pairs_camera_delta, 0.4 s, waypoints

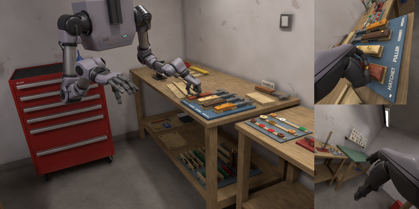R -121 -35 1024, 56 83 3, 60 -38 -71, 96, tips 15 -12 123, 26 105 124, 5 106 125, -16 106 122, -40 102 103. L 237 -55 1631, 9 93 36, -92 -6 38, 2, tips 15 -34 108, 22 -57 109, 5 -45 63, -12 -42 56, -28 -40 51. Base. Camera 606, -8 -93 -36

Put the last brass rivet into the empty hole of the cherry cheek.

R: position x=+0 y=+0 z=+0 rotation rx=+0.3 ry=-0.1 rz=+0.3 | L: position x=+0 y=+0 z=+0 rotation rx=+0.2 ry=+0.5 rz=+0.6 grip=+2 thumb thumb_x=+0 thumb_y=+1 thumb_z=+0 index index_x=+0 index_y=-1 index_z=+0 middle middle_x=+0 middle_y=+0 middle_z=+1 ring ring_x=+0 ring_y=+0 ring_z=+0 little little_x=+0 little_y=+0 little_z=+1 | base forward=+0 left=+0 turn_left=+0.0
